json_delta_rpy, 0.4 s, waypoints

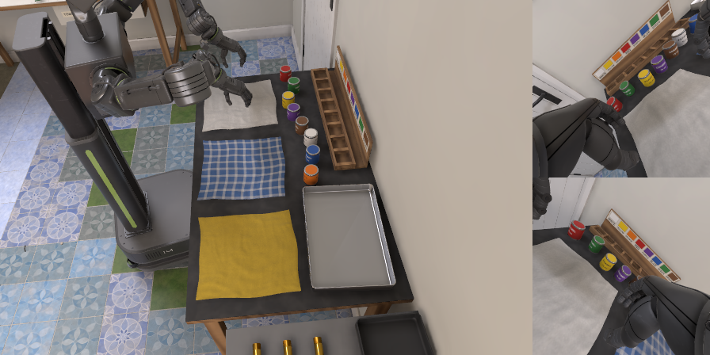R 443 -145 111, 0 0 -100, 98 -20 0, 43, tips 13 13 104, 18 68 106, 3 69 105, -10 69 102, -23 70 92. L 478 51 127, 0 0 -100, -99 17 0, 43, tips 13 -13 104, 18 -68 106, 3 -69 105, -10 -70 102, -23 -71 92. Base. Camera 281 -1178 998, 14 60 -79, 95 -29 -5

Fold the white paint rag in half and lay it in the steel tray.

{"right": {"position": {"x": -1.9, "y": 12.8, "z": -82.9}, "rotation": {"roll": 0.2, "pitch": -0.3, "yaw": 0.5}, "grip": 0.57, "thumb": {"thumb_x": -0.2, "thumb_y": -2.5, "thumb_z": 0.0}, "index": {"index_x": 0.0, "index_y": 0.6, "index_z": 0.0}, "middle": {"middle_x": 0.0, "middle_y": -0.7, "middle_z": 0.0}, "ring": {"ring_x": 0.0, "ring_y": -0.7, "ring_z": 0.0}, "little": {"little_x": 0.0, "little_y": -0.1, "little_z": 0.0}}, "left": {"position": {"x": -0.1, "y": 5.1, "z": -98.9}, "rotation": {"roll": 0.0, "pitch": 0.1, "yaw": -1.5}, "grip": 0.57, "thumb": {"thumb_x": -0.2, "thumb_y": 2.5, "thumb_z": 0.0}, "index": {"index_x": 0.0, "index_y": -0.6, "index_z": 0.0}, "middle": {"middle_x": 0.0, "middle_y": 0.7, "middle_z": 0.0}, "ring": {"ring_x": 0.0, "ring_y": 0.7, "ring_z": 0.0}, "little": {"little_x": 0.3, "little_y": 0.9, "little_z": -0.3}}}
